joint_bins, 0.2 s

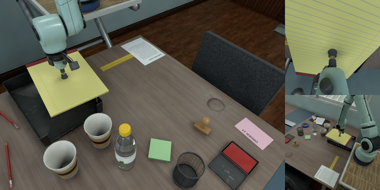R joints 36 42 4 133 -27 6 -30, 574 -329 132, 0 0 -100, 41 -91 -1, 0. Camera 1178 -492 673, -48 46 -74, 65 76 5

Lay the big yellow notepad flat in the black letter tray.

153 130 131 123 114 132 107 0
